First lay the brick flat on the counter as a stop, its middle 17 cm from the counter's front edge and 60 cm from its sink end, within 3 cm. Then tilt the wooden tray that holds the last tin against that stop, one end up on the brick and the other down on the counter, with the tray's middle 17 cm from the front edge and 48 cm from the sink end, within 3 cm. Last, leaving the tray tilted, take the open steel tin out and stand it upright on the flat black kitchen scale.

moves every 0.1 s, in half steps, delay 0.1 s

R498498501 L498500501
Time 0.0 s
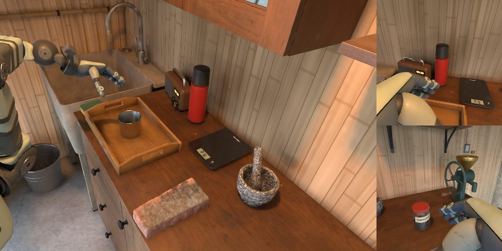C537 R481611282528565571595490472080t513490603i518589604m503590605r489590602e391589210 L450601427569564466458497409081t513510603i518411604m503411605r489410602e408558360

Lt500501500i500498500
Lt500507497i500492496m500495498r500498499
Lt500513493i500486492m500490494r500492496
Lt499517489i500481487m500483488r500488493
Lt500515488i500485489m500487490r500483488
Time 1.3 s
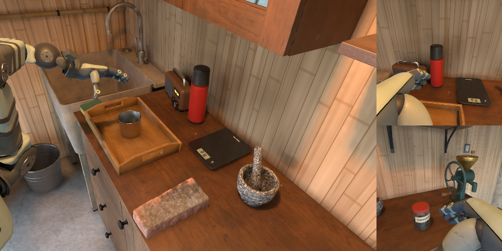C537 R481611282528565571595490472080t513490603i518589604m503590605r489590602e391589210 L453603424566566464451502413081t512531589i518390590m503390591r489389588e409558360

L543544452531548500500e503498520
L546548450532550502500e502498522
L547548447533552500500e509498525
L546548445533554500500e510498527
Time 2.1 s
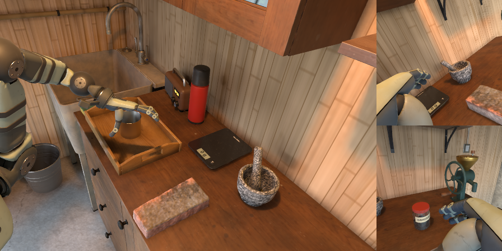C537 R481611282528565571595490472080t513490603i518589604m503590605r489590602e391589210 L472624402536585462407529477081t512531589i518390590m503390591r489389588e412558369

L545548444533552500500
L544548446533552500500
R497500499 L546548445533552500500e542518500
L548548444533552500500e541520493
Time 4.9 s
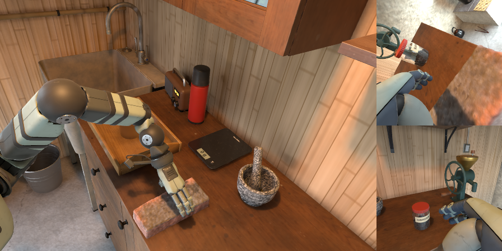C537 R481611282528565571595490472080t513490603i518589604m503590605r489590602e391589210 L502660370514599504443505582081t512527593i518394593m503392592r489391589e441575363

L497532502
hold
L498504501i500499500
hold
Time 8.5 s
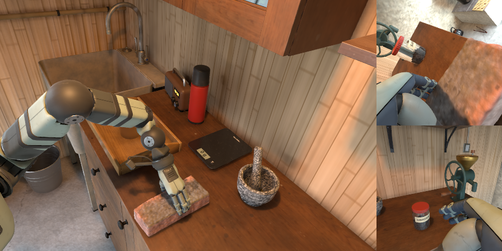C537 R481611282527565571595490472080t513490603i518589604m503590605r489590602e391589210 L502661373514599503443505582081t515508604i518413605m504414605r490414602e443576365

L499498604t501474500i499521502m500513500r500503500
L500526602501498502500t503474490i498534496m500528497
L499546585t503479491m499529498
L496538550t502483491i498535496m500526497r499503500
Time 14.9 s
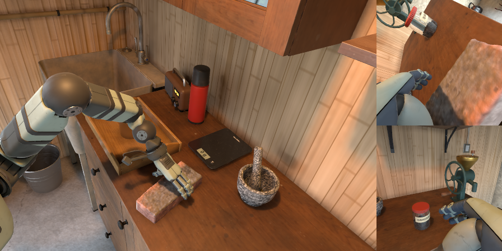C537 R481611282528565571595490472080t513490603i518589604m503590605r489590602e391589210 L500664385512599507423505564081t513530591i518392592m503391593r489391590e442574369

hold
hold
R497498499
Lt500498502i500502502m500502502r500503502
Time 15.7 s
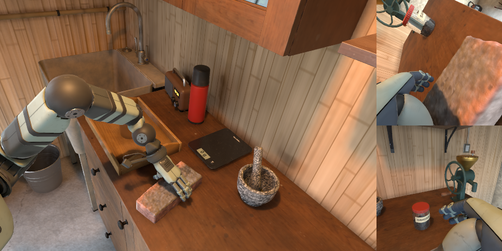C537 R481611282528565571595490472080t513490603i518589604m503590605r489590602e391589210 L500666385513599508423505564081t513526594i518397595m503395596r490396593e443575368

Lt500498501i500506504m500505503r500504503
Lt500497502i500506504m500505504r500505503
Lt500497502i500507504m500505503r500505503
Lt500497502i500507504m500505503r500505503
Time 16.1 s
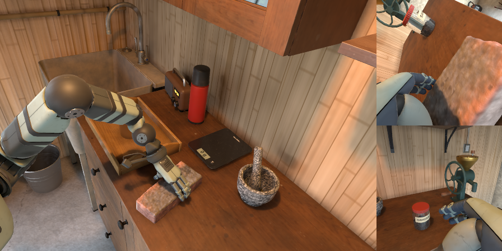C537 R481611282528565571595490472080t513490603i518589604m503590605r489590602e391589210 L500666385513599508423505564081t513523596i518404601m503402601r490402597e443575368

Lt500497502i500507503m500506503r500504503
Lt500496503i500502501m500505503r500504503
Lt500496502m500505502r500505503
Lt500496502m500506501r500506502
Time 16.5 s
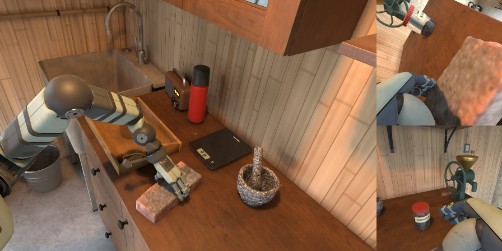C537 R481611282528565571595490472080t513490603i518589604m503590605r489590602e391589210 L500666385513599508423505564081t513519599i518408603m503409605r490407601e443575368

Lt500495502m500506500r500507501
Lt500496502m500501500
Lt500496502m500499500r500499500
Lt500490503i500509503m500504501r500502501
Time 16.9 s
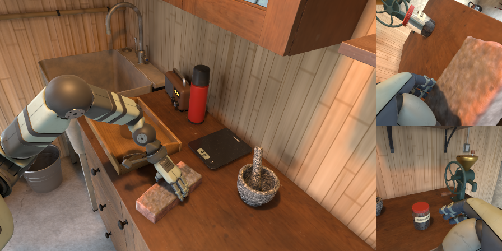C537 R481611282528565571595490472080t513490603i518589604m503590605r489590602e391589210 L500666385513599508423505564081t513514601i518407603m503412605r490412602e443575368

Lt500478504i499516505m500509501r500504501
Lt500469503i499521505m500513501r500506502
Lt500471503i499521505m500513501r500507502
Lm500514501
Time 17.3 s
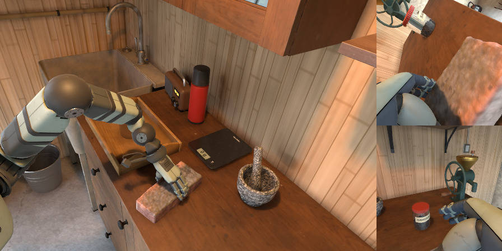C537 R481611282528565571595490472080t513490603i518589604m503590605r489590602e391589210 L500665385513599508423505564081t513510603i517409603m503411605r490410602e442575369

Lt500473502
hold
L501502502500500500500
L504502507500506500500
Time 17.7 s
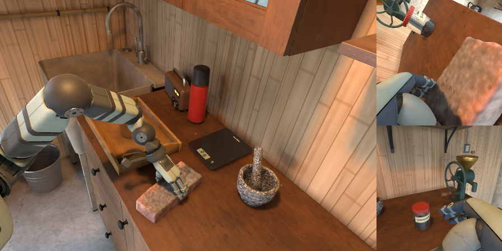C537 R481611282528565571595490472080t513490603i518589604m503590605r489590602e391589210 L500665385513599508423505564081t513510603i517408603m503411605r489410602e442575369

L506502513500512500500
L508504521499516498500t497473502i500521505
L510504527499520498500t492474502i500522505
L512504535501522497500t487475501
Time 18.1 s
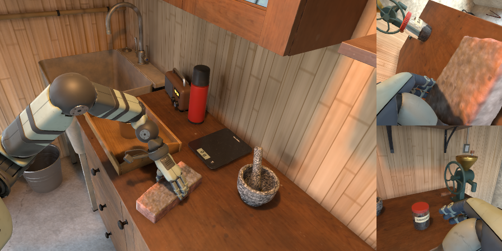C537 R481611281528565571595490472080t513490603i518589604m503590605r489590602e391589210 L500665386512599506430504571081t522509603i518407603m503411605r489411603e444576373

L513504539501524497500t482475501r501506501
R500498507 L512502538499522498500t490472502i500522506m500512501r500503501
R500498507 L511502536498518497500
L507502526498512497500
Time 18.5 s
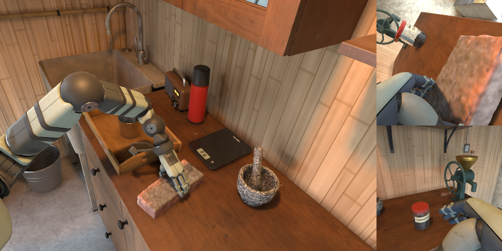C537 R481611281528565571595490472080t513490603i518589604m503590605r489590602e391589210 L502665390513599505439504579081t526508603i517405602m503411605r489412603e446579380

L506504517
Lt485475502i500526507
hold
R499500506 L502502511
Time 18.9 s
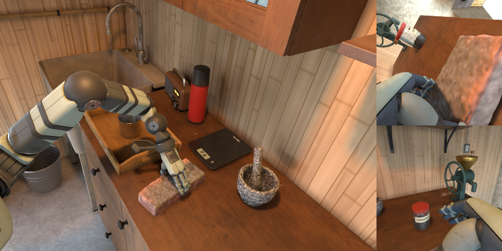C537 R481611281528565571595490472080t513490603i518589604m503590605r489590602e391589210 L502665392513599504443504582081t528507603i516405602m502410606r489411603e447580383

L501498509501504497500
L501494509t486474501i502525506m502513500r501504501
L500490507499506498500
L499484506499510498500
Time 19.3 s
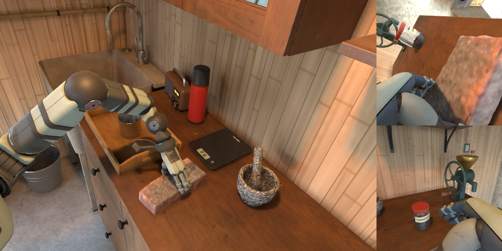C537 R481611282528565571595490472080t513490603i518589604m503590605r489590602e391589210 L503665393513599505443504582081t525507603i516406602m503410605r489411603e446579383

L499482503498512497500
L500480500498512497500
L499484498498510497500e496498519
L497490495498508497500t494474502i500523506m500515501e494498520
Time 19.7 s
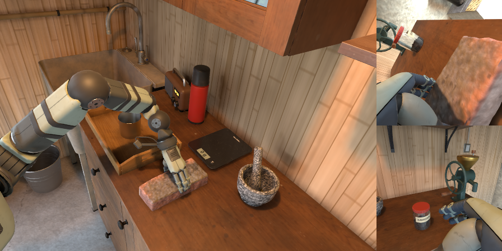C537 R482611283527565571595490472080t513490603i518589604m503590605r489590602e391589210 L503665394513599504449504586081t519508604i518406602m503409605r489409602e446580385

L497496495t497474502r500507501e499500513
L495500496t498474502
L496502498500502500500t499472502m500514501r500505501
Lt500472502m500513501
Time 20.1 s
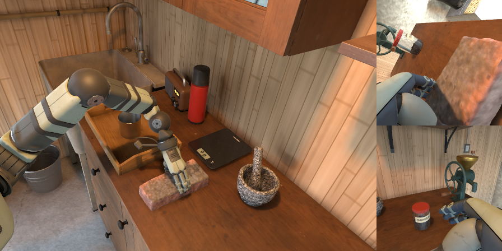C537 R481611282528565571595490472080t513490603i518589604m503590605r489590602e391589210 L503665393514599503451505587081t519509603i517406602m503410605r489410602e446580387

L494500501t501472501i500522505
hold
R497498499 L497498499500500500500t502473501
hold
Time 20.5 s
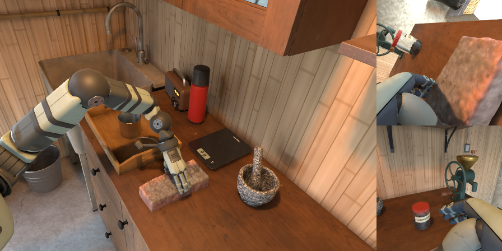C537 R481611282527565571595490472080t513490603i518589604m503590605r489590602e391589210 L504665393514599503452504588081t521507604i517406602m503409605r489410602e446580387

Lt501475501i499523505m500515500r500507502
hold
R496498500 L495498503t500479502i500520505m500513500r500505501
Lt500491502i500508503m500505501r500502500
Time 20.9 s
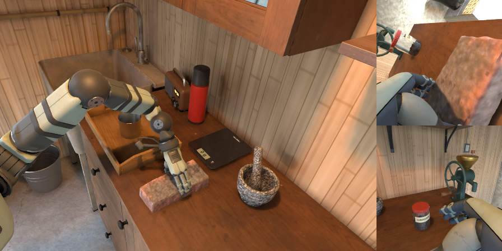C537 R481611282527565571595490472080t513490603i518589604m503590605r489590602e391589210 L504665393514599504452503588081t524507604i516407602m502410605r489410602e447580387

L493498504t499500500i501500500m500499500r500499500
Lt499500500i501499500r500499500
Lt499500500m501499499r500499499
Lt499501500i500501500r501499499
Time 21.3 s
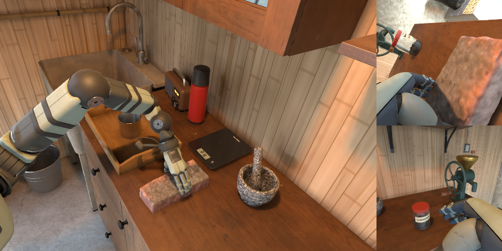C537 R481611282528565571595490472080t513490603i518589604m503590605r489590602e391589210 L504665393514599504452504588081t524508603i516403601m502407605r488408602e446580387

Lt500502500i500499499m500499499r501498498
Lt498505499i500494496m500495497r501494496
Lt494510496i501494494m500491494r500492495
Lt493511494i501489489m501490493r500491494
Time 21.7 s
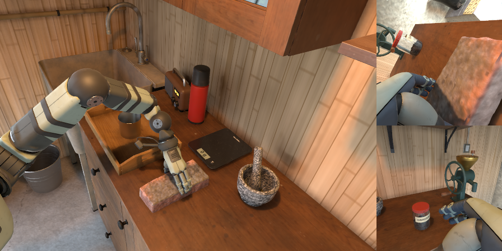C537 R481611282528565571595490472080t513490603i518589604m503590605r489590602e391589210 L504665393514599503452504587081t522512603i516401600m502404602r489404599e446580387

Lt494511494i501491491m501492494r500491494
L497500499t495507495i501496496m501496497r500495497
Lt495503498i500501502m500500499r500499499
L496488500t497501499i500503504m500502501r500501501
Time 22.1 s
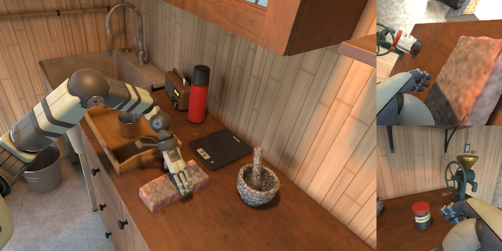C537 R481611282528565571595490472080t513490603i518589604m503590605r489590602e391589210 L503665393514599503452504587081t514524596i518392591m503395596r489395593e446580387

L494474501499500498500t500500499i500504503
L493462500i500504502
L493456500
L496456500i500501501
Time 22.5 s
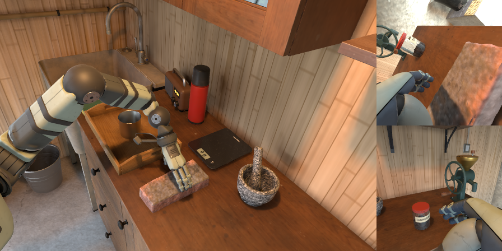C537 R481611282528565571595490472080t513490603i518589604m503590605r489590602e391589210 L502660393515599502452505587081t513524595i518397595m503397597r489396594e444578387

L497460499
L497474499
hold
hold
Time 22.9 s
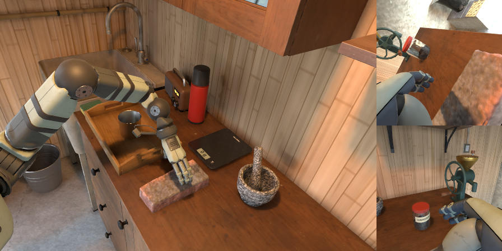C537 R481611282528565571595490472080t513490603i518589604m503590605r489590602e391589210 L502653393515599503452505587081t513524595i517397596m503397597r489396594e441574387

hold
L486494508507500496500t499498501i500502502m500503502r500504502
L474488519515500490500t500495503i500506504m500506504r500507505
L460480530522500486500t500492505i500509506m500509506r500510506
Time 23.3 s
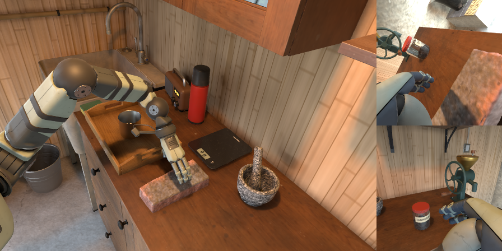C537 R481611282527565571595490472080t513490603i518589604m503590605r489590602e391589210 L501652395517598506452503588081t513523596i517398597m503398598r489398595e440573386

L452476537528498485500t500490506i500511506m500510506r500511506
L445480541532498483500t500492505i500511506m500511505r500511504
L445486541533500482500i500511504m500511503r500511502
L447494543533500482500t500495502i500511502m500511501r500510501
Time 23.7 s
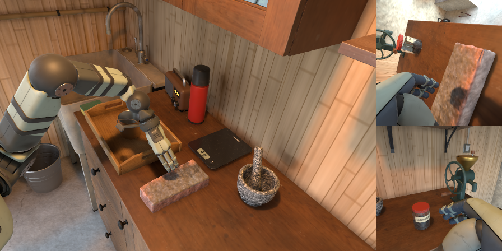C537 R481611282528565571595490472080t513490603i518589604m503590605r489590602e391589210 L491648403528592526450491586081t513513602i517411604m503411605r489411602e434567376

L448502542533500482500t500493502i500509501m500511500r500510500
L448510542532500483500t500491502i500508500m500511500r500510500
L451512538530500484500t500491501i500509500m500511500r500511500
L462510530525500487500t500492500i500510500m500511500r500511500
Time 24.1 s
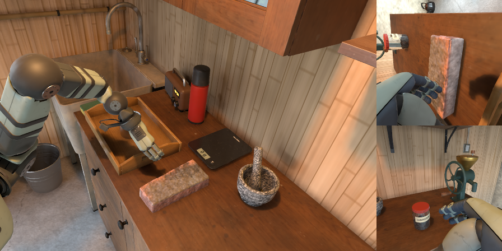C537 R481611282528565571595490472080t513490603i518589604m503590605r489590602e391589210 L481649413540579547448478582068t513505605i517423606m503425605r489424602e429565368

L473508521516500492500t500491500i500509500m500505500r500505500e505502497
L486504511508500497500t500490500i500504500m500504500r500504500
Lt500489500i500503500
Lt500494500i500504499m500504499
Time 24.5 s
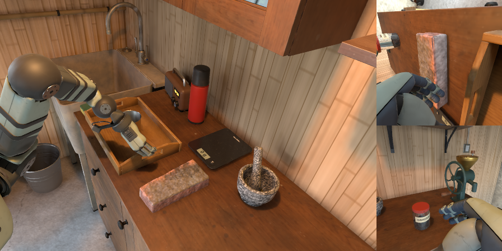C537 R481611282528565571595490472080t513490603i518589604m503590605r489590602e391588210 L476650417543572555446472580048t513493605i517433606m504433605r489432602e429564368

Lt500501500i500502500m500501500
L498502501t500500499i500502500m500502500r500502500
L503516508499500498500t500496500i500504500m500504500r500505500
L507532515r500505500
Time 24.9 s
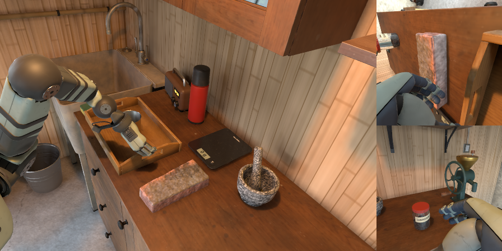C537 R481611282528565571595490472080t513490603i518589604m503590605r489590602e391589210 L477650417543572555446472580043t513491605i517435605m504435605r489434602e429565368

L509542518t500495500
L509544518t500495500
L508538516501502497500t500493499i500504500m500502500
L507530515t501484497i500509498m500505499
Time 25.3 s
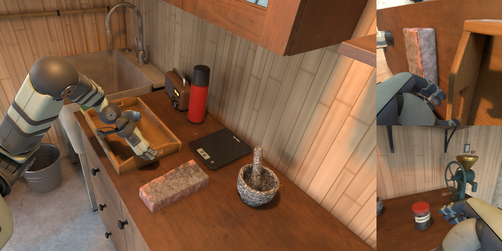C537 R481611282528565571595490472080t513490603i518589604m503590605r489590602e391589210 L479659421544572554446472580032t513484604i517439605m504439605r489439602e435568375

L503518508t500499500i500499500m500500501
Lm500499501
hold
Lm500499500
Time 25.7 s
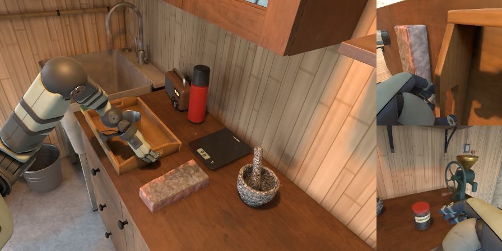C537 R481611282528565571595490472080t513490603i518589604m503590605r489590602e391589210 L480663422545571554447473580025t513479604i517441605m504440606r489439602e437570380

hold
hold
Lt500497500i500503500m500505499r500504500
Lt500495500i500504500r500505500
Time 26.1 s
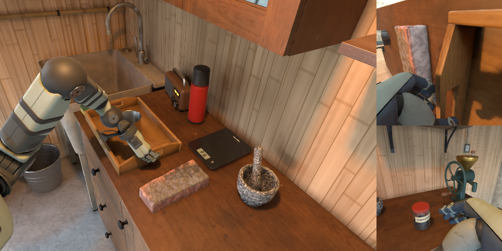C537 R481611282528565571595490472080t513490603i518589604m503590605r489590602e391589210 L480663422545571554447473580029t513481604i517439605m504440606r489439602e437570380

Li500504500m500505500r500505500
Lt500496500i500504500m500504500r500505500
Lt500497500i500504500m500504500r500505500
Lt500497500i500504500m500505500r500505500
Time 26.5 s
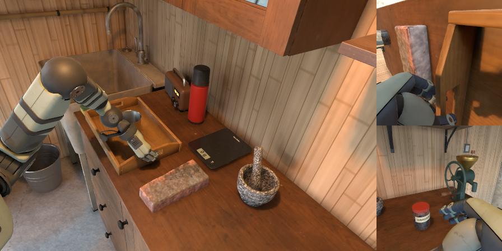C537 R481611282528565571595490472080t513490603i518589604m503590605r489590602e391589210 L480663422545571554447473580018t513476604i517444605m504446605r489445602e437570380

Lt500497500i500504500m500505500r500505500
Lt500496500i500504500m500505500r500505500
Lt499496500i500504500m500505500r500505500
Lt499496500i500505500m499500500r500505500
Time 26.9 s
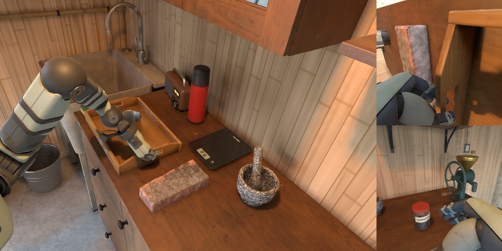C537 R481611282528565571595490472080t513490603i518589604m503590605r489590602e391589210 L480663422545571554447473580010t513472604i517449605m504451606r489451602e437570379

Lt500501500i500505500m500499499r500505500
Lt500501500i500505500r500504500
Li500505500r500501500
Lt500492498i500503499m500502500r500503499
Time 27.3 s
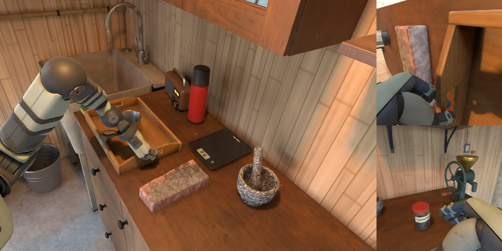C537 R481611282528565571595490472080t513490603i518589604m503590605r489590602e391589210 L480663422545571554447473580008t513473605i517454605m503450605r489455603e437570379

Lt501483494i500507496m500505498r501504498
Lt502477490i499510494m500507497r501505498
Lt502477490i499510495
Lt503475489m501507497r501506497
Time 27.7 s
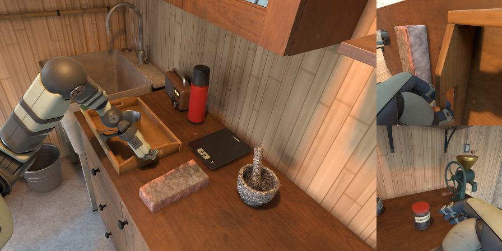C537 R481611282528565571595490472080t513490603i518589604m503590605r489590602e391589210 L480663422545571554447472580002t513469604i517458603m503452604r489456603e437570380

Lt503473487i500511495m501508497r501507497
Lt503473486
Lt503472486i500512494m500509496
Lt502472486i499511495
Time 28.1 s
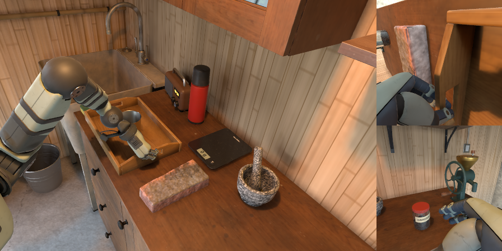C537 R481611282528565571595490472080t513490603i518589604m503590605r489590602e391589210 L480663422545571554447472580001t514469604i518459603m504452605r489456603e437570380

hold
L496496498
hold
hold
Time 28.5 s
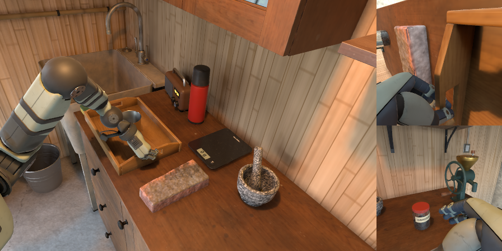C537 R481611282528565571595490472080t513490603i518589604m503590605r489590602e391589210 L480663422545571554447472580001t514469604i517459604m503452605r489456603e437570380

hold
L504486491496498498500
L508474483493498497500
L515464474491500494500
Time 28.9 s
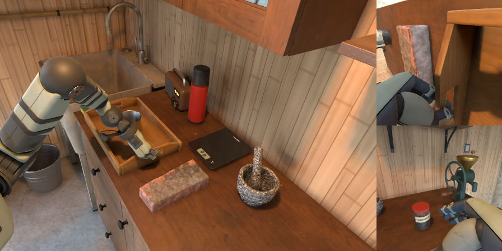C537 R481611282528565571595490472080t513490603i518589604m503590605r489590602e391589210 L480662421545571554446473580001t514469604i517459604m503452604r489456603e437570379

L517458471490500492500
L520456468489498493500
L520456468489498493500
L523456462490500492500
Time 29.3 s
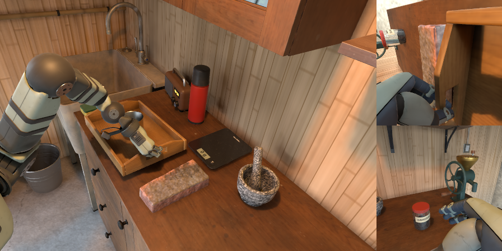C537 R481611282528565571595490472080t513490603i518589604m503590605r489590602e391589210 L485653415548573548445482582000t514469604i517459604m503452604r489456602e433567375

L527462457491500494500t501472486i499510495m501509496r502507497
L532470449492500495500
L536478444e505510447
L540486440496498498500e510516440
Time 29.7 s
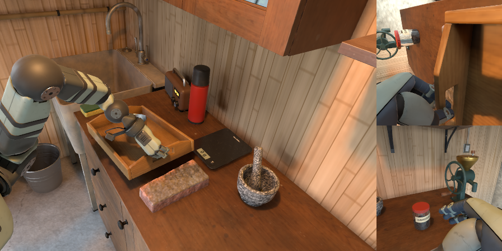C537 R481611282528565571595490472080t513490603i518589604m503590605r489590602e391589210 L492647405552574544445489583000t514469604i517459604m503453604r490457602e430565368

L542490436
L541490437498500497500
L541488437
L540488440497500499500e492508465
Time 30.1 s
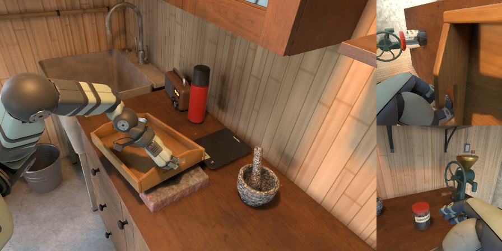C537 R481611282527565571595490472080t513490603i518589604m503590605r489590602e391589210 L500645394552574543445491583000t514469604i517459604m503453604r490457602e431568355

L539490442497500499500e485498483
L531496452e487496494
L523504462502500499500e493498497
L514510477503500501500
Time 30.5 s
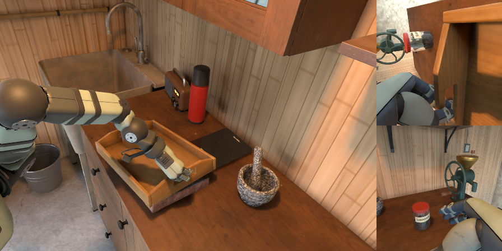C537 R481611282528565571595490472080t513490603i518589604m503590605r489590602e391589210 L509644380553574542445492583000t514469604i517459604m503453604r490457602e428569350

L507512489504500502500t500472486i500509496e504502502
hold
L497500499
hold
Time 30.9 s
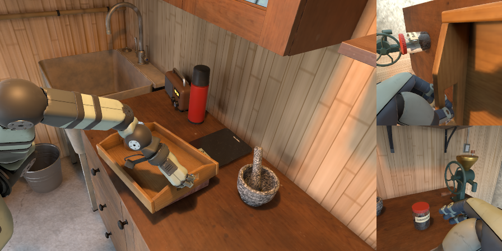C537 R481611282528565571595490472080t513490603i518589604m503590605r489590602e391589210 L511646378552573544445489583000t514468604i519459604m503453604r490457602e428569350

Lt499472486i498508497m501510495
L497502502t499479490i498506497m500507496r500505498
Lt499492498i499502499m500503499r500502499
Lt500501500i501500500m499500500r500499500
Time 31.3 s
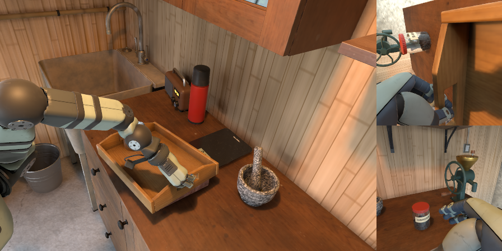C537 R481611282528565571595490472080t513490603i518589604m503590605r489590602e391589210 L511646378552573544445489583000t514469604i518459604m504453604r489457602e428569350

L497500502i501499500m500499500
Lm500499500r500499500
Lt500501500i500499500m500499500r500499500
L498498501t500503500i500497500m500497500r500497500
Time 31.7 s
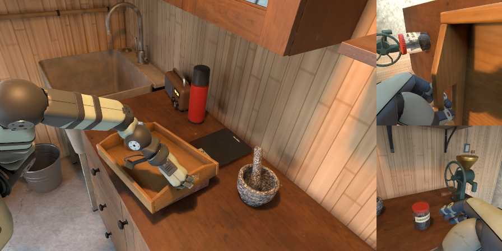C537 R481611282528565571595490472080t513490603i518589604m503590605r489590602e391589210 L511647378552574544445489583003t514470604i519458604m503451605r489455603e428569350

Lt500507500i500490501m500492500r500495499
Lt499509500i500486501m500490500r501486499
Lt499511500i500485501m500489500r501489500
Lt499511500i499486500m500489500r500488500
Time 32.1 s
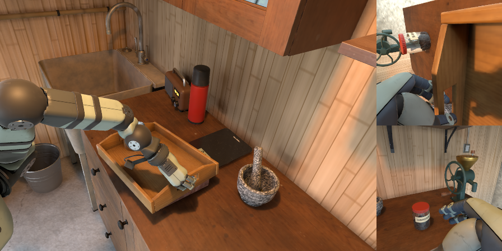C537 R481611282528565571595490472080t513490603i518589604m503590605r489590602e391589210 L511646378552574544445489583021t513478604i519447605m503442605r490446602e428569350

Lm500493500r499490500
hold
Li499498500r500496500
L498496501
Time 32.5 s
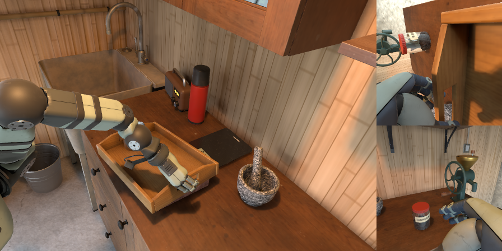C537 R481611282528565571595490472080t513490603i518589604m503590605r489590602e391589210 L511646378552574544445489583039t512487604i518435605m503434605r489434602e428569350

L496478500e485488510
L494456499e469476515
L493442497e462476512
L492436498497498499500
